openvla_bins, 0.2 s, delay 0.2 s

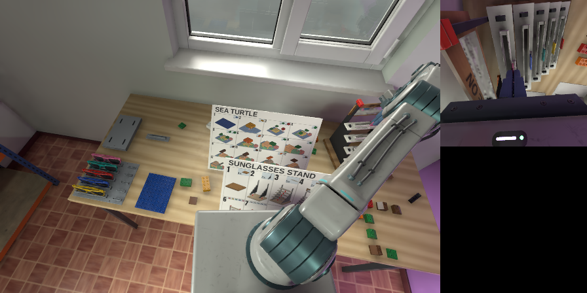R 630 -100 852, -14 55 83, 9 84 -54, 1. Base. Head 0 57. Camera 870, 0 -54 -84

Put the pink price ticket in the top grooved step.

127 129 129 129 138 122 1 128 128 128 128 128
